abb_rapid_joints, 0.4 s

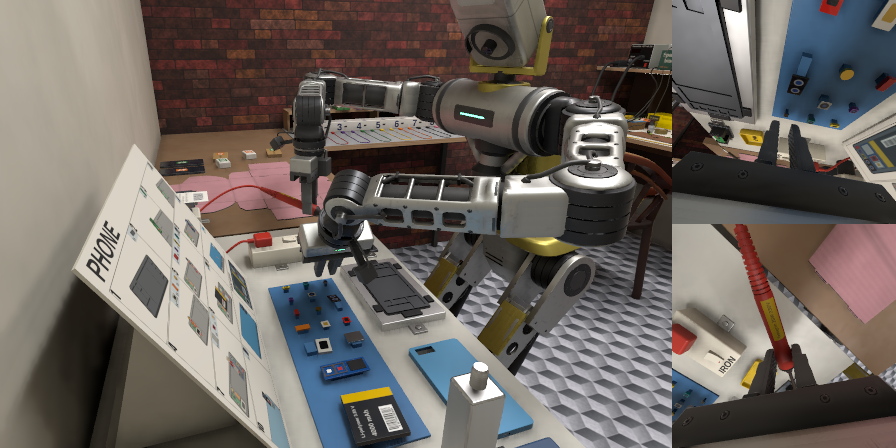R joints 96 38 -96 106 -87 87 -72, 426 -133 72, 1 -1 -100, -65 -76 0, 22. L joints 81 42 -89 88 112 -64 -58, 483 93 41, -6 -57 -82, 99 -11 1, 14. Torso joints 319. Base. Camera 743 719 409, -38 -84 -39, -91 41 0
T_ROB_R: MoveAbsJ [95.9,38.1,-95.8,106.0,-86.8,86.8,-71.6], vmax, fine, tool0;
T_ROB_R: g_MoveTo 22.0;
T_ROB_L: MoveAbsJ [81.4,41.7,-88.6,88.0,112.4,-64.2,-57.6], vmax, fine, tool0;
T_ROB_L: g_MoveTo 14.4;
Set_torso [318.5];
Set_base [0.0,0.0,0.0];

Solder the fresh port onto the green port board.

T_ROB_R: MoveAbsJ [96.1,38.1,-95.7,106.0,-86.6,87.0,-71.5], vmax, fine, tool0;
T_ROB_R: g_MoveTo 0.0;
T_ROB_L: MoveAbsJ [81.8,41.3,-91.0,87.6,112.7,-62.6,-58.2], vmax, fine, tool0;
Set_torso [317.2];
Set_base [-0.2,0.0,0.0];
